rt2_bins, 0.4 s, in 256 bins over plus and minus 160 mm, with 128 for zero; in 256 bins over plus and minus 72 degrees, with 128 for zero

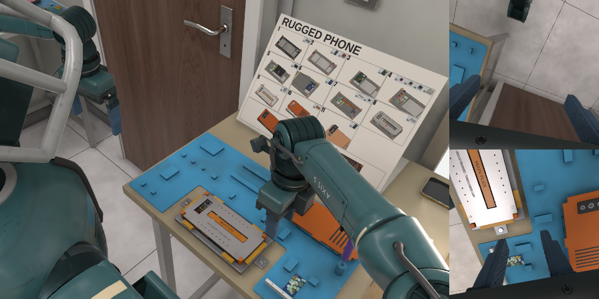R 405 -201 925, 0 1 -100, 100 1 0, 42. L 305 231 982, 0 1 -100, -18 98 1, 110. Base. Camera 15 -400 1495, 55 49 -68, 68 -73 3

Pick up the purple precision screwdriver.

0 152 73 128 128 128 128 172 128 128 128 128 128 128 0 128 128 128
